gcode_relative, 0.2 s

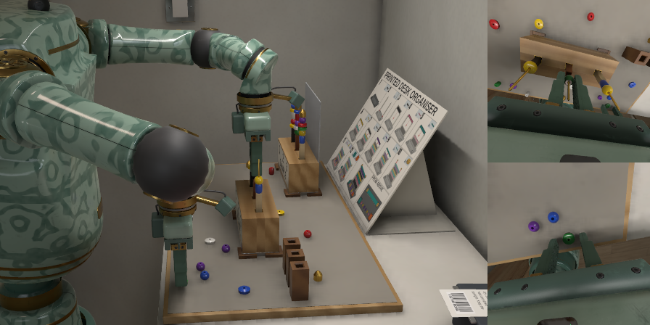R 311 -166 839, 0 0 -100, 1 -100 0, 36. L 462 24 961, 1 1 -100, 0 -100 -1, 15. Camera 348 -1192 1412, 7 94 -34, 100 -8 -1

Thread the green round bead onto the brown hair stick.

T1 G91 G1 X0.4 Y0.1 Z-7.3
T2 G91 G1 X-0.3 Y0.2 Z-8.6 A0.0 B0.0 C0.0 S0.0
